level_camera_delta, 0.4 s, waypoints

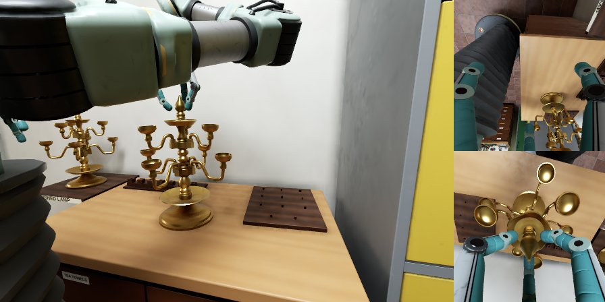R -125 -20 586, 0 100 -1, -83 0 56, 41, tips 0 -29 146, 24 14 146, -25 14 146. L -554 46 521, 30 95 -7, -28 15 95, 142, tips 0 82 147, 71 -41 147, -71 -41 147. Base. Camera 1198, 0 18 98, 100 2 0

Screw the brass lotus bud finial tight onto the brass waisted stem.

R500500500501373501502t500500500i501500500m499500500 L500500500 B500500500
